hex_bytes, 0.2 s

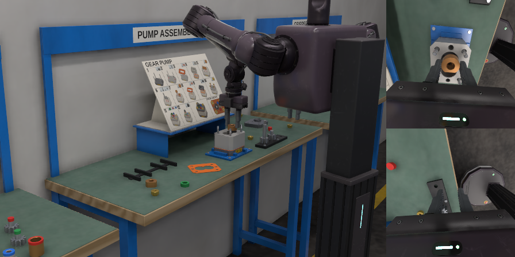R 454 483 2050, -1 100 -1, 70 0 -71, 30. L 164 473 1862, -1 100 0, 79 1 -61, 38. Base. Camera 1444, 0 26 97, 100 -1 0

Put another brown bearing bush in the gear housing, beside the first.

800800800800800800BAC8027F88317FD7FD839CD9800800800
